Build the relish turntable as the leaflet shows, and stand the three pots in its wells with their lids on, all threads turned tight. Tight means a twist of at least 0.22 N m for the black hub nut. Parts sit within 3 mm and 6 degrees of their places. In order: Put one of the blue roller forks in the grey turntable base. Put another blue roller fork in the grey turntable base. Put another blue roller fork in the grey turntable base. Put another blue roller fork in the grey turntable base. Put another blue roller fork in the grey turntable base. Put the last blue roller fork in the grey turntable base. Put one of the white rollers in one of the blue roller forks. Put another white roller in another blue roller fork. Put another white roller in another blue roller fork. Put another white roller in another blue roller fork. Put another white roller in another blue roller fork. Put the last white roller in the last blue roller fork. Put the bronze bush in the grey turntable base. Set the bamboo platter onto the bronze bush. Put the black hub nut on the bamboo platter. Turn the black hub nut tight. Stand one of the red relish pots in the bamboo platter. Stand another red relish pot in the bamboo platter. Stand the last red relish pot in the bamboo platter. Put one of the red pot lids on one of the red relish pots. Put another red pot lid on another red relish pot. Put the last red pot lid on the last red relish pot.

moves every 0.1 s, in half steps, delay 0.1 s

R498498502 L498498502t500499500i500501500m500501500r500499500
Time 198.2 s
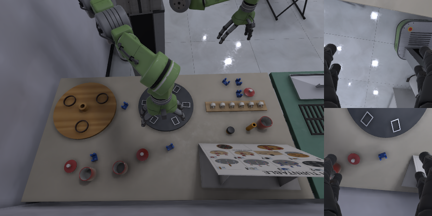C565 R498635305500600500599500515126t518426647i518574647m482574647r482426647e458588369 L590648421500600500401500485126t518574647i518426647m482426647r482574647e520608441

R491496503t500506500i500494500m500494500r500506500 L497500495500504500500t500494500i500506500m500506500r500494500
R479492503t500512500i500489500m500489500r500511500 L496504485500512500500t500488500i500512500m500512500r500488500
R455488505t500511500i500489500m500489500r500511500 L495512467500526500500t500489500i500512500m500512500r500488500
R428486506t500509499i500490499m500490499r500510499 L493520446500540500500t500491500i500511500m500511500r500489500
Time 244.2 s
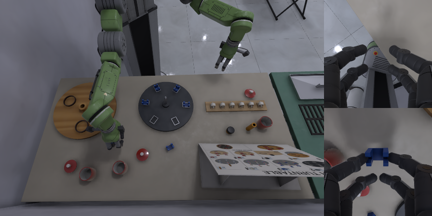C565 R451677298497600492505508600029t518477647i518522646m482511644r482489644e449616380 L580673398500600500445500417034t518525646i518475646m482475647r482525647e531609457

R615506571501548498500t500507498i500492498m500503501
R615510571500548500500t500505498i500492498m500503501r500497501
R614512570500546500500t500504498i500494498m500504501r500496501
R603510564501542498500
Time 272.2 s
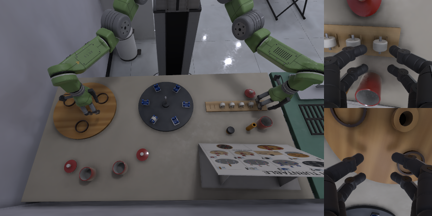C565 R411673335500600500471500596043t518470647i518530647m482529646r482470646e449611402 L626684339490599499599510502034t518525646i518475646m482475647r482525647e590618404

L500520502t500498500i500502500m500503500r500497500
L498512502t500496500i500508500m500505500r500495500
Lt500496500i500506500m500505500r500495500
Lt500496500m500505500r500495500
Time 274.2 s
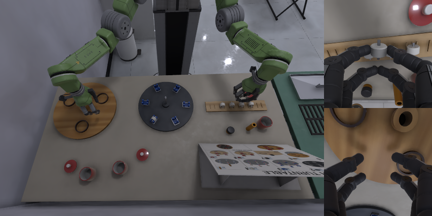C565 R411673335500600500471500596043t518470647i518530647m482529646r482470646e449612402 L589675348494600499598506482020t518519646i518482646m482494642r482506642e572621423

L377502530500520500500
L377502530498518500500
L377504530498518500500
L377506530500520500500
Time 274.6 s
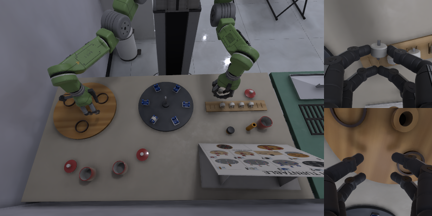C565 R411673335500600500471500596043t518470647i518530647m482529646r482470646e449612402 L563675353496600499595503469020t518519646i518482646m482494642r482506642e568623431

L377506530500520498500
L375506528500520498500
L375506530500518500500
L379506530500518500500
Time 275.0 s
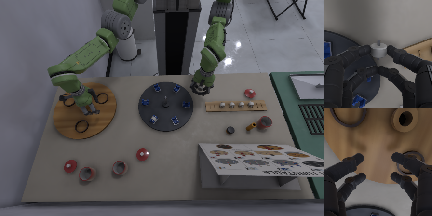C565 R411673335500600500471500596043t518470647i518530647m482529646r482470646e449612402 L538676359499600499590501456020t518519646i518482646m482494642r482506642e565624431

L391506526500518500500
L410504520500514500500
L436504515500510500500
L460504511
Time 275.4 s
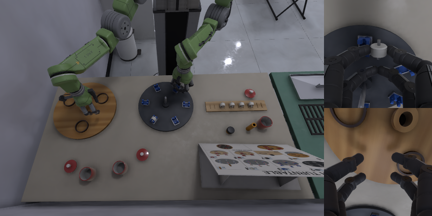C565 R411673335500600500471500596043t518470647i518530647m482529646r482470646e449612402 L517677364500600499584499446020t518519646i518482646m482494642r482506642e561624427

L482502506500504502500
hold
hold
hold
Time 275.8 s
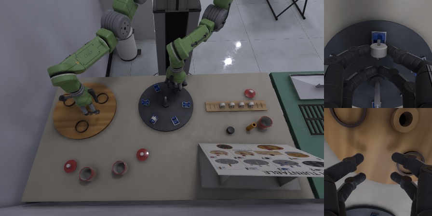C565 R411673335500600500471500596043t518470647i518530647m482529646r482470646e449612402 L513678365500600499583500444020t518519646i518482646m482494642r482506642e560624426

hold
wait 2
L504500500
hold
hold
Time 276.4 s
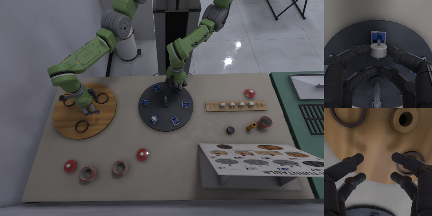C565 R411673335500600500471500596043t518470647i518530647m482529646r482470646e449612402 L513678364500600499583500444020t518519646i518482646m482494642r482506642e560625426

hold
L500508504
L498518504
L500528504
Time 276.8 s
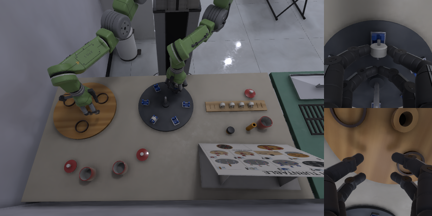C565 R411673335500600500471500596043t518470647i518530647m482529646r482470646e449612402 L513680365500600499583500444020t518519646i518482646m482494642r482506642e560625426

L502532502
L502526502
L502516502
hold
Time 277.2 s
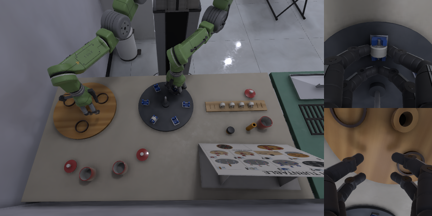C565 R411673335500600500471500596043t518470647i518530647m482529646r482470646e449612402 L513685365500600499583500444020t518519646i518482646m482494642r482506642e560626427

hold
hold
Lt500490497i500515495m500505498r500495498
L502500502t500497499i500505498m500502499r500498499
Lt500501500i500499500m500499500r500501500
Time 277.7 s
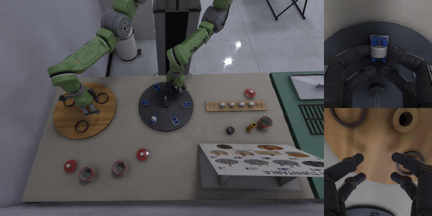C565 R411673335500600500471500596043t518470647i518530647m482529646r482470646e449612402 L513685365500600499583500444021t518519646i518482646m482494642r482506642e560627427

Lt500501500i500499500m500499500r500501500
Lt500502500i500498500m500498500r500502500
L502494500t500502500i500498500m500498500r500502500
L502476500t500505500i500495500m500492501r500508501
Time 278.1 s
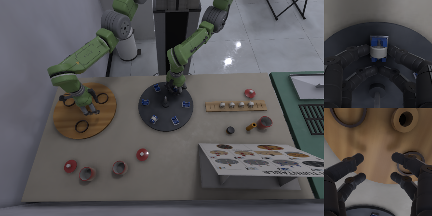C565 R411673335500600500471500596043t518470647i518530647m482529646r482470646e449612402 L513685365500600499583500444026t518522646i518480646m482492642r482508642e560627427

L502458500500498502500t500504500m500488503r500512503
L512456498t500502500m500487503r500513503
L526462497500496500500m500490503r500510503
L554470489500492500500m500494502
